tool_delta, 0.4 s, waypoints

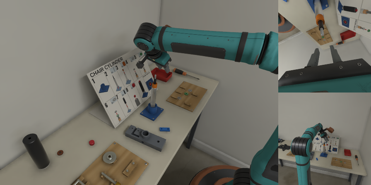R 130 410 745, 42 81 40, -68 -1 73, 36. Base. Camera 1455, 2 60 80, 100 -3 0

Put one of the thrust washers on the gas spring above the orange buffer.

R467483669504553511500 B500500500
